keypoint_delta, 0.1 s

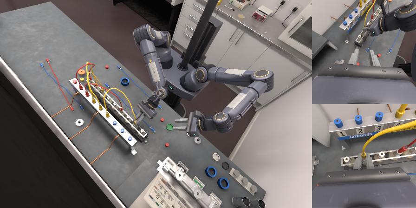R 44 842 399, -52 70 -48, -68 0 73, 11. L 241 712 334, -68 70 20, 29 0 96, 32. Base. Camera 956, 16 84 53, 98 -18 0

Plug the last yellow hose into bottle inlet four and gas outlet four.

R496513499497507514512507498 L499500499501500500501500500 B500500500
